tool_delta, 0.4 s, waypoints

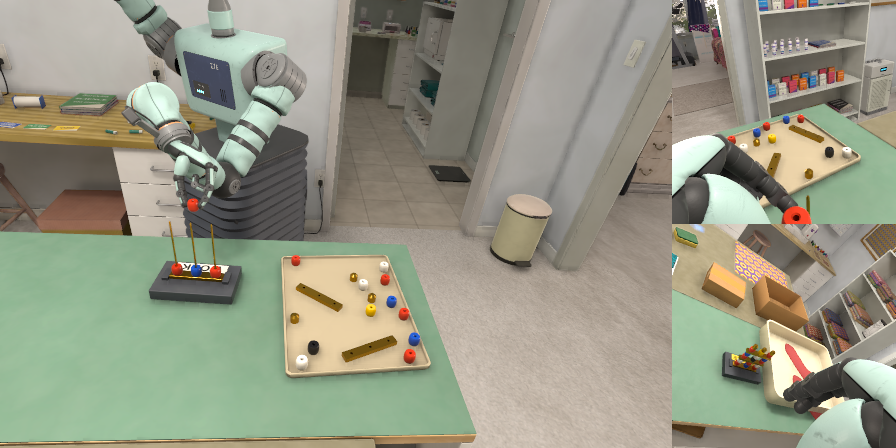R -504 62 918, 0 100 0, -56 0 -83, 81, tips 13 -10 103, 18 89 104, 3 90 105. L -223 361 614, 0 77 -64, -100 0 0, 6, tips 12 -26 104, 13 -53 105, 6 -37 53. Base. Camera 536, 5 53 85, 100 -9 0

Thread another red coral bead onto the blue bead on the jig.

R500500500500500500500 L515499517500500500494t500492498i501506499m500500500 B500500500
